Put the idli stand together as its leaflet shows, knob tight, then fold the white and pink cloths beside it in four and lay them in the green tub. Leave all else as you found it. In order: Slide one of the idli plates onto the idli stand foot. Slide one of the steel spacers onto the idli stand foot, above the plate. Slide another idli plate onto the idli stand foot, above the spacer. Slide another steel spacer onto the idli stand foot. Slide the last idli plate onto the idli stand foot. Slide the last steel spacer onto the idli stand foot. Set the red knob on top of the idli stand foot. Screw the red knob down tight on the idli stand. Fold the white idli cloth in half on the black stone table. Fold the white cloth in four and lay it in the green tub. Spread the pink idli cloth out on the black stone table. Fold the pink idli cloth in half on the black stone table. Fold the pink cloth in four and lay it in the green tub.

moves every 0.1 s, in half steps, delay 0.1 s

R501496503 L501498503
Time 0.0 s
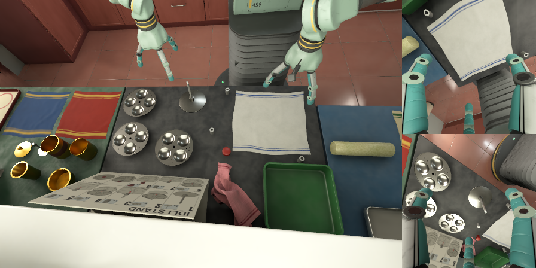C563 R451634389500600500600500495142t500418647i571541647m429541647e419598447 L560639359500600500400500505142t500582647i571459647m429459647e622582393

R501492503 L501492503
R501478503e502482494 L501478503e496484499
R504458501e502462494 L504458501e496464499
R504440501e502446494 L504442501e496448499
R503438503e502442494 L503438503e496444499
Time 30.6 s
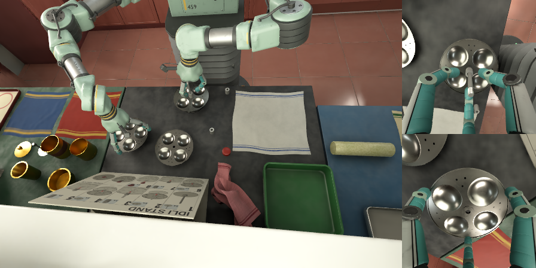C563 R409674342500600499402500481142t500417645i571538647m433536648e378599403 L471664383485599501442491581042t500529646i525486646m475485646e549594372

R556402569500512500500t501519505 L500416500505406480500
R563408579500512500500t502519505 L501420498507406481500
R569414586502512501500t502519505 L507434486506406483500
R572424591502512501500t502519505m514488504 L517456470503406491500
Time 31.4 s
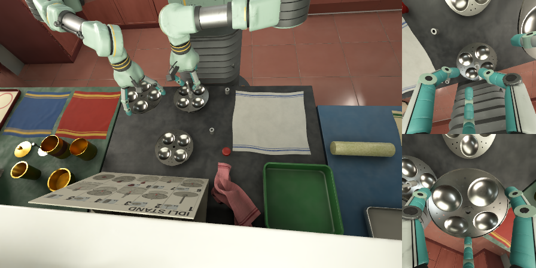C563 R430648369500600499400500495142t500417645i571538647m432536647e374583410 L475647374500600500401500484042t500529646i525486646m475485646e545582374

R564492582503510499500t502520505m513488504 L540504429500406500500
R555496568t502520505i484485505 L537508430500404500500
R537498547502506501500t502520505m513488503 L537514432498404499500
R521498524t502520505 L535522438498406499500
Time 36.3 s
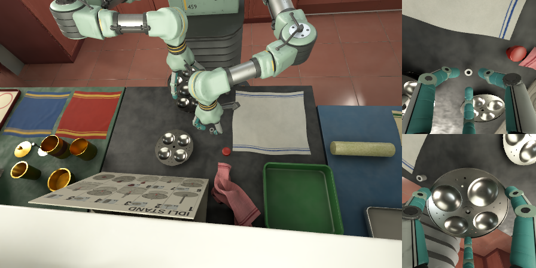C563 R470654384500600501400500502142t500417645i572537646m432536647e401586391 L491674343500600500557500418042t500529646i525486646m475485646e556610372

Rt501519505
Rt501519505
Rt501519505
R501500503t501519505
R501520503t501519505
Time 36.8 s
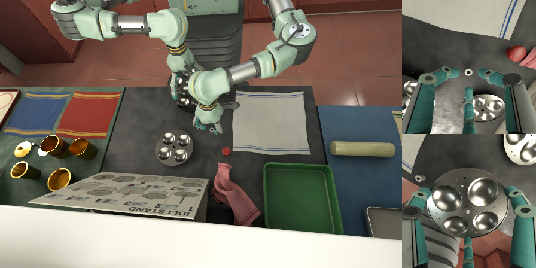C563 R469654384500600500400500502142t500417645i572537646m432536647e401586391 L491674343500600500557500418042t500529646i525486646m475485646e556610372

R501544503t501519505
R501566503t501519505
R501572503t501519505
R499562502t501519505i485485505
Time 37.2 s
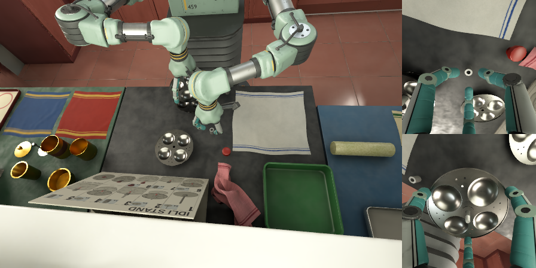C563 R470662384500600501400500502142t500417645i572537646m432536647e401590390 L491674343500600500557500418042t500529646i525486646m475485646e556610372

R501546503t501519505
R499526502t501519505
Rt501520505
Rt501520505i484485505
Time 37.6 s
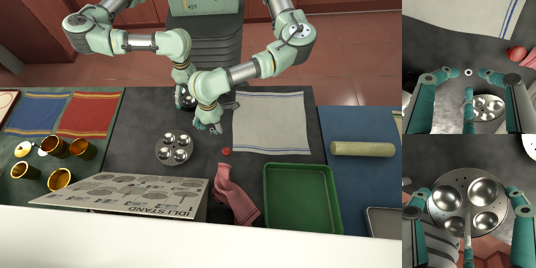C563 R470670384500600501400500502142t500417645i572537646m433536647e402597389 L491674343500600500557500418042t500529646i525486646m475485646e556610372

Rt501520505
R501496503t501519505
Rt501515504i488489504m509492502
Rt500505502i496496502m503497501
Rt500499500i501500500m499500500
Rt500498500i502501500m498501501
Rt500497499i503501499m497502500
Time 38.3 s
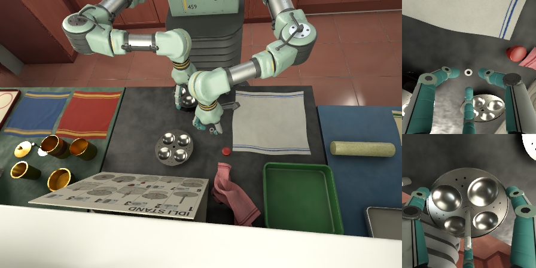C563 R470670384500600500400500502142t500415645i573538646m431537647e402597389 L491674343500600500557500418042t500529646i525486646m475485646e556610372

R499498502t500497498i503502498m497502499
Rt500493496i506505496m492506495
Rt500495497i504505496m493506495
Rt500498498i502504497
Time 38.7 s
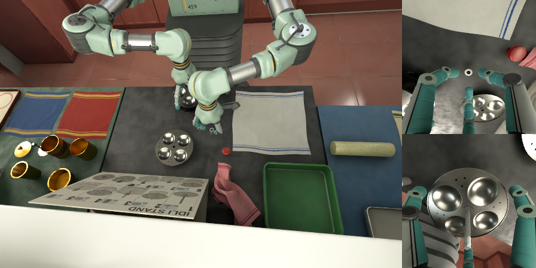C563 R470670384500600500400500502142t500409642i578542643m425541645e402597389 L491674343500600500557500418042t500529646i525486646m475485646e556610372

Rm497503498
hold
Ri500501500m499501499
hold
hold
Rt500500501
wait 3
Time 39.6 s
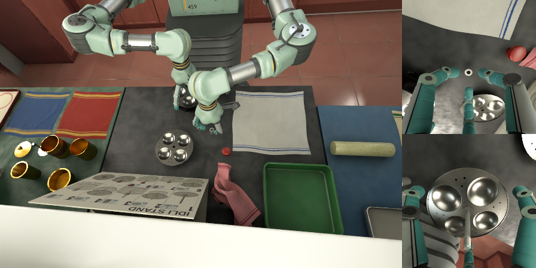C563 R469670384500600500400500502142t500409642i579545641m421545641e401597389 L491674343500600500557500418042t500529646i525486646m475485646e556610372

L501512504
L499526504501500498500
L499538504
L499538502
L499534502
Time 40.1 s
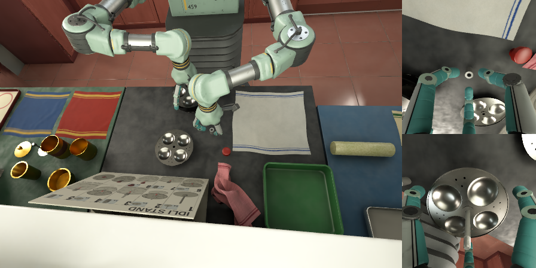C563 R469670384500600500400500502142t500409642i579545641m421545641e401597389 L491678344500600500557500418042t500529646i525486646m475485646e555612372

L501530503
L501520503
L501508503
hold
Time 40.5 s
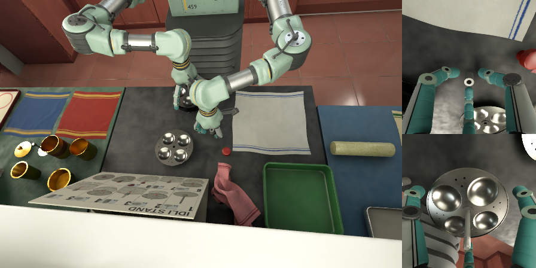C563 R469670384500600500400500502142t500409642i579545641m421545641e401597389 L491684344501600500557500418042t500529646i525486646m475485646e555616372

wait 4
L499496502
hold
hold
Lt500496500i496502500m503502500
hold
Lt500496500
